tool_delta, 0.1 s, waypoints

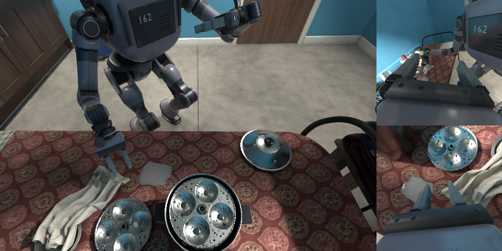R -259 607 314, 29 79 -54, -89 0 -46, 42. L 42 295 715, -94 10 -34, -27 44 86, 94. Camera 1211, -2 77 64, 100 3 0

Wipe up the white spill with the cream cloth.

R492501517498496503500 L500500500
